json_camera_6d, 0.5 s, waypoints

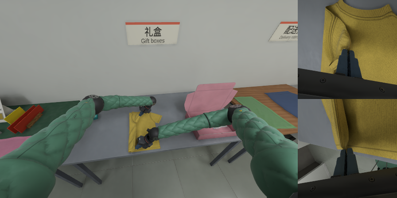R -90 377 770, -65 65 40, 75 44 49, 2. L -88 164 1025, -55 70 46, 82 36 44, 3. Base. Camera 819, 0 -78 -63
{"right": {"position": [-0.090, 0.377, 0.770], "rotation": [-0.141, -0.617, 0.774, 0.749, 0.445, 0.491], "gripper": 0.002}, "left": {"position": [-0.088, 0.164, 1.025], "rotation": [-0.143, -0.618, 0.773, 0.822, 0.360, 0.440], "gripper": 0.003}, "base": [0.000, 0.000, 0.000]}

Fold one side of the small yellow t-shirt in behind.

{"right": {"position": [-0.087, 0.380, 0.773], "rotation": [-0.140, -0.617, 0.775, 0.736, 0.458, 0.498], "gripper": 0.004}, "left": {"position": [-0.084, 0.168, 1.028], "rotation": [-0.143, -0.621, 0.770, 0.811, 0.373, 0.451], "gripper": 0.004}, "base": [0.000, 0.000, 0.000]}
